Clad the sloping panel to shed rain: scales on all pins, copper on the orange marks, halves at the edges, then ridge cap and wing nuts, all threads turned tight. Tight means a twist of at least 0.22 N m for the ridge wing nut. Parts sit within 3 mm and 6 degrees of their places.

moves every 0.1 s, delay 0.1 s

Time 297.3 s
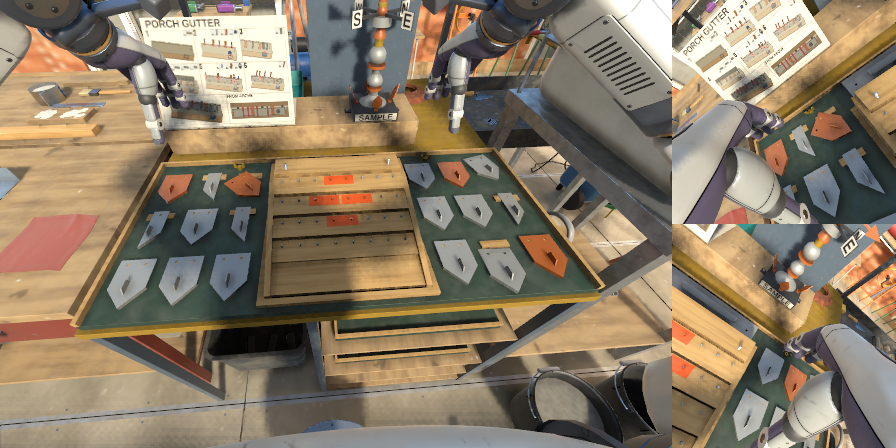C549 R544556364500600500492500600096t515488623i521606624m504606625r487607622l472604602e610547303 L429556357500600500508500400096t515512623i521394624m504394625r487393622l472396602e376549286

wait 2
Li501500500r500511501l500502501
Li502500500m501500500r500542494l502524507
Li502500500m502500500r502563467l506554496
Lr503550448l507561468
Ll505538455
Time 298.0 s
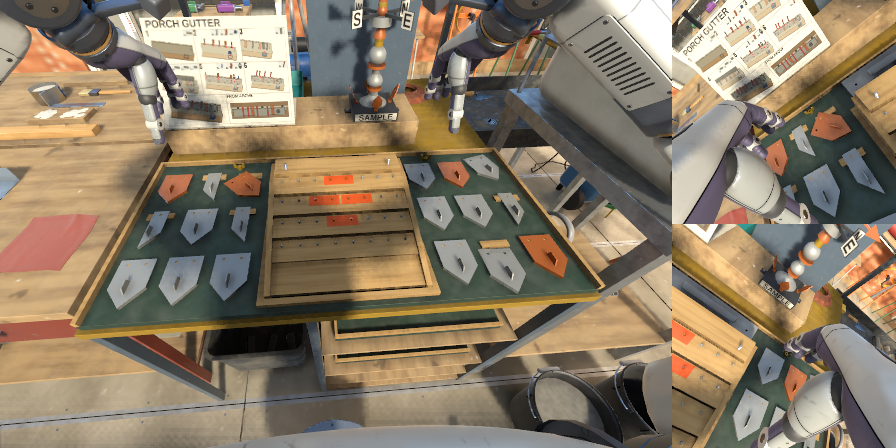C549 R544556364500600500492500600096t515488623i521606624m504606625r487607622l472604602e610547303 L429556357500600500508500400096t515512623i523395624m505394625r488450602l476438605e376549286

Ll501511465
Ll500500486
Lr500499495l500499494
hold
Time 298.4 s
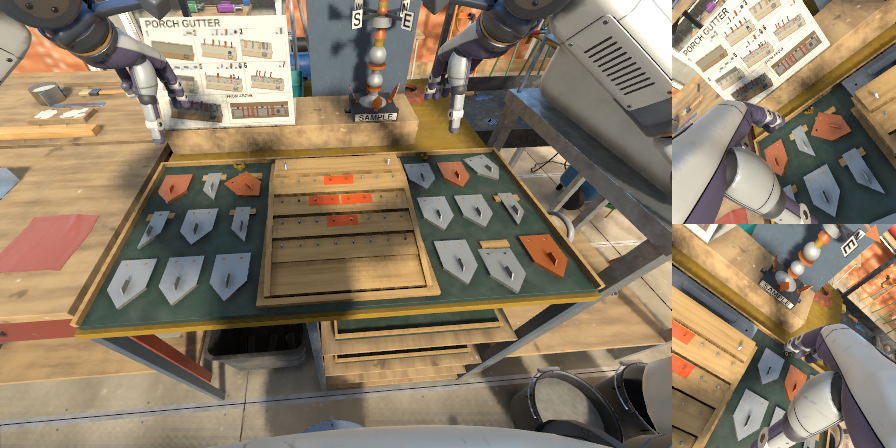C549 R544556364500600500492500600096t515488623i521606624m504606625r487607622l472604602e610547303 L429556357500600500508500400096t515512623i523394624m506394625r490460571l478462563e376549286

Ri501500500r500489501l500498501 Lr500500498
Ri502500500m501500500r500458494l502476507 Lr500500499
Ri502500500m502500500r502437467l506446496
Rm502500500r503450448l507439468
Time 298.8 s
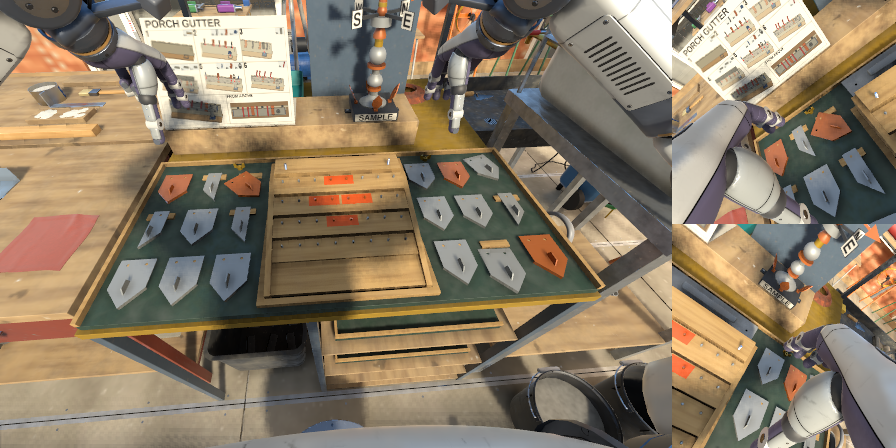C549 R544556364500600500492500600096t515488623i522605624m504606625r487589622l472597606e610547303 L429556357500600500508500400096t515512623i523394624m506394625r490460567l479461560e376549286

Rl504464454
Rl502490464
Rl500500487
Rt500501500i500499500m500499500r500501495l500500495 Lt500499500i501501500m500501500
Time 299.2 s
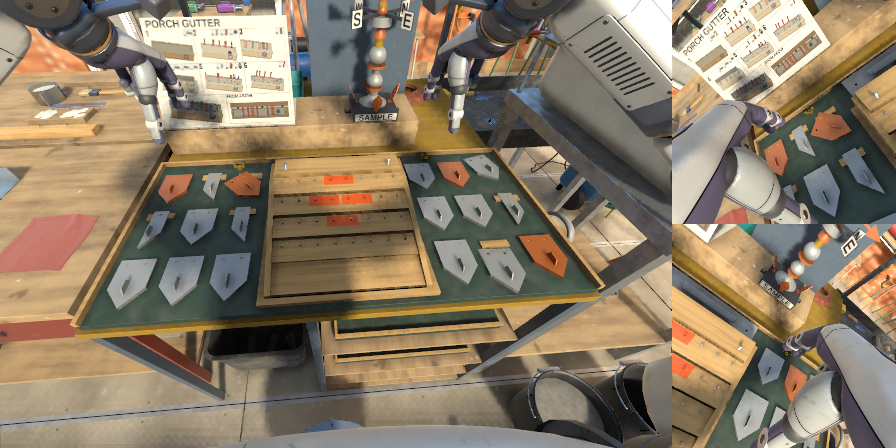C549 R544556364500600500492500600096t515488623i523606624m506606625r490539571l479539565e610547303 L429556357500600500508500400096t515512623i523394624m506394625r490460566l479461560e376549286

R500499500t500512501i500485501m500488500l500500497 L500499500t500488501i501515501m500512500
R500497500 L500497500i500515501
R500495500t500514501i501487500m500488500 L500495500t500486501i500513500m500512500
R500495500t500512500i501489500m500488500 L500495500t500489500i500512500m500512500
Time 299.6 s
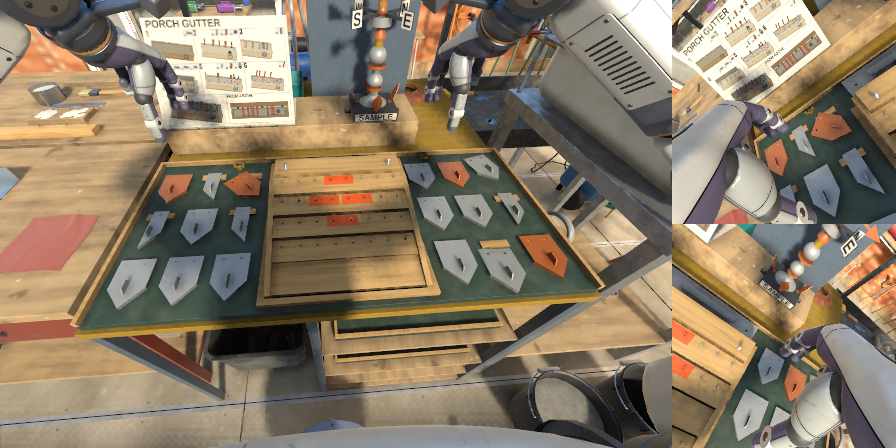C549 R544555364500600500492500600082t515497624i523593626m506597625r490540566l479539560e610547303 L429556357500600500508500400082t515503624i524407625m506403625r490460566l479461560e376549286

R500496500t500513500i500488500m500488500 L500496500t500488500i500512500m500512500
Rt500512500i500488500m500488500 Lt500487500i500512500m500512500
Rt500512500i500488500m500488500 Lt500488500i500512500m500512500
Rt500510500i500489500m500488500 Lt500490500i500511500m500512500
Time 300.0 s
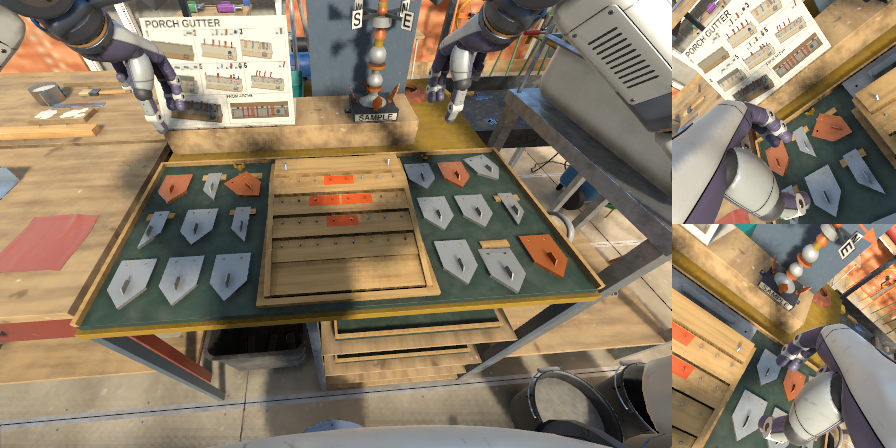C549 R544553364500600500492500600053t515512624i524579625m506582625r490540566l479539560e609546304 L429554357500600500508500400054t515488624i524422625m506418625r490460566l479461560e377548286

Rt500509500i500495500m500489500 Lt500491500i500505500m500511500
Rt500504500i500496500m500495500 Lt500492500i500504500m500505500
Rt500503500m500496500 Lt500497500m500504500 B500498500
Rt500501500i500499500m500499500 Li500501500m500501500 B500489499
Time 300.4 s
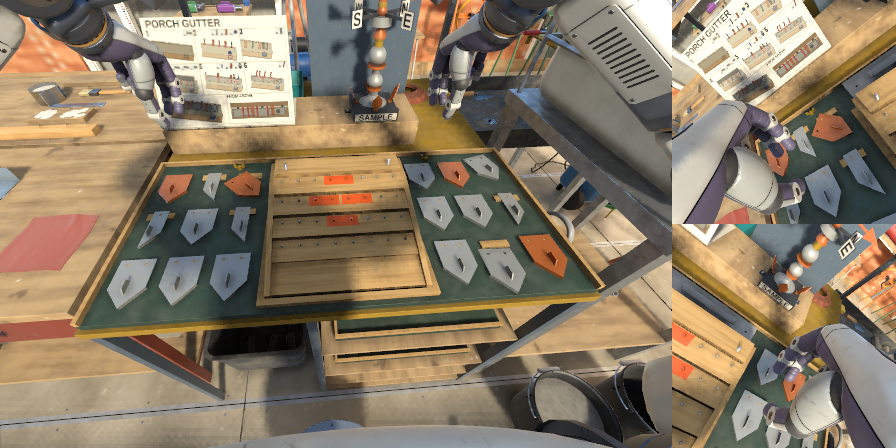C549 R544553364500600500492500600030t515523625i524569625m506569625r490540566l479539560e609546304 L429554357500600500508500400029t515475625i524432625m506431625r490460566l479461560e377548286

Rt501510498i499495499m500494498r500500498l500500499 Lt500493498i499504499m500505499r500500499l500499499 B500474498
Rt500502500i500499500m500499500r500500499l501500500 Lt500498500i499500500m501500500r499500500 B500459497
Rr500500501 Li500499500 B500450496
Rr500500501l500500501 Ll501500500 B500447496
